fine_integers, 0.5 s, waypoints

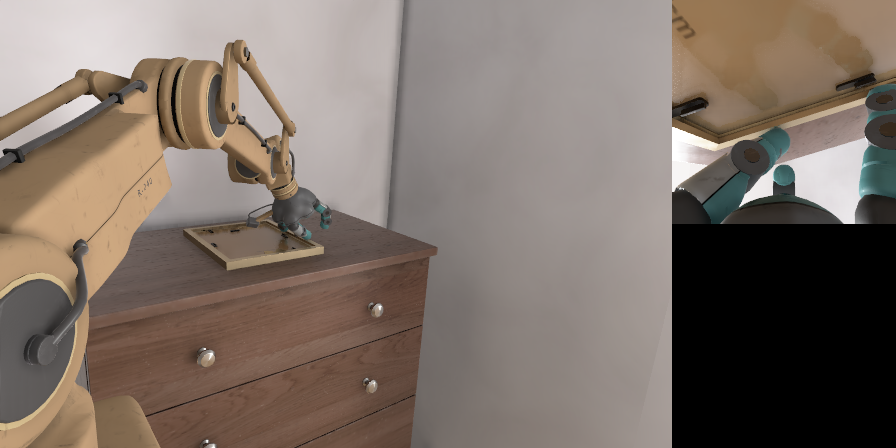R 647 596 38, 52 10 -85, 60 67 45, 67, tips 0 -6 117, 70 40 120, -40 23 120. Camera 72 -307 340, 57 78 -25, 81 -58 5
64667,59623,3804,10396,24310,4254,6706,0,-585,11695,6952,4014,11954,-3956,2284,11954

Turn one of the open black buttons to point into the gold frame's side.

64678,59609,3475,10402,24318,4251,7440,0,-1856,12355,6982,4077,11948,-3984,2302,11975
